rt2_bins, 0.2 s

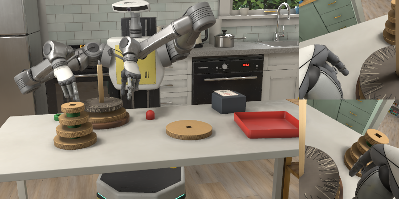R 608 -190 888, -9 23 -97, 92 38 0, 46, tips 12 8 134, 16 94 136, 7 47 80, -11 44 72. L 518 0 886, 12 -22 -97, -88 -48 0, 52, tips 11 -4 134, 16 -98 135, 7 -47 80, -11 -43 71. Base. Camera 1946 226 1240, -96 -8 -25, -8 100 -2

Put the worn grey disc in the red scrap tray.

0 126 133 120 128 128 128 142 128 128 128 128 128 128 128 128 128 128 128 128 130 124 120 128 128 128 141 128 124 128 128 131 128 128 128 128 128 128 127 128 128 128
